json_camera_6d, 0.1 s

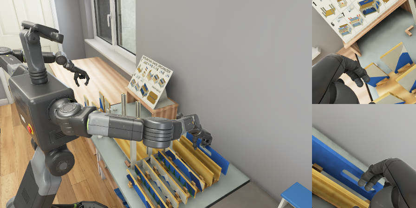R 230 223 1147, -4 87 49, 85 -23 48, 36, tips 15 21 124, 24 72 126, 6 72 125, -10 40 66, -21 39 60. L -514 -139 1509, -4 87 49, -84 23 -48, 36, tips 15 -21 124, 24 -72 126, 6 -72 125, -10 -40 66, -21 -39 60. Base. Camera 1719, 4 -87 -49
{"right": {"position": [0.230, 0.223, 1.147], "rotation": [-0.532, -0.433, 0.728, 0.846, -0.231, 0.480], "gripper": 0.036, "thumb": [0.015, 0.021, 0.124], "index": [0.024, 0.072, 0.126], "middle": [0.006, 0.072, 0.125], "ring": [-0.010, 0.040, 0.066], "little": [-0.021, 0.039, 0.060]}, "left": {"position": [-0.514, -0.139, 1.509], "rotation": [0.534, 0.430, -0.728, -0.844, 0.234, -0.482], "gripper": 0.036, "thumb": [0.015, -0.021, 0.124], "index": [0.024, -0.072, 0.126], "middle": [0.006, -0.072, 0.125], "ring": [-0.010, -0.040, 0.066], "little": [-0.021, -0.039, 0.060]}, "base": [0.000, 0.000, 0.000]}

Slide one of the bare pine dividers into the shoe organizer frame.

{"right": {"position": [0.230, 0.226, 1.149], "rotation": [-0.532, -0.433, 0.728, 0.846, -0.231, 0.481], "gripper": 0.029, "thumb": [0.015, 0.026, 0.124], "index": [0.024, 0.066, 0.126], "middle": [0.006, 0.067, 0.125], "ring": [-0.010, 0.040, 0.066], "little": [-0.021, 0.039, 0.060]}, "left": {"position": [-0.514, -0.139, 1.509], "rotation": [0.534, 0.430, -0.728, -0.844, 0.234, -0.482], "gripper": 0.036, "thumb": [0.015, -0.021, 0.124], "index": [0.024, -0.072, 0.126], "middle": [0.006, -0.072, 0.125], "ring": [-0.010, -0.040, 0.066], "little": [-0.021, -0.039, 0.060]}, "base": [0.000, 0.000, 0.000]}
